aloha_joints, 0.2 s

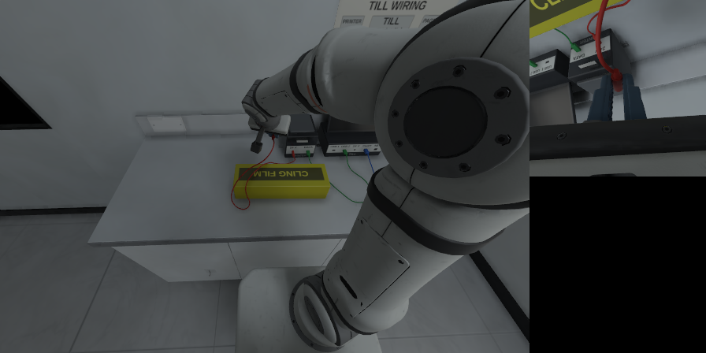R joints -23 1 122 -40 36 70, 526 104 1058, 55 -18 -82, 32 95 1, 11. Torso joints 440. Base. Head -1 50. Camera 0 148 1467, 64 -2 -77, -3 -100 0
[-0.397, 0.010, 2.134, -0.693, 0.629, 1.217, 0.10, 0.440, 0.000, 0.000, 0.000, -0.025, 0.874]

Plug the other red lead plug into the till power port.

[-0.244, -0.044, 2.214, -0.613, 0.500, 0.977, 0.00, 0.440, 0.000, 0.000, 0.000, -0.025, 0.874]
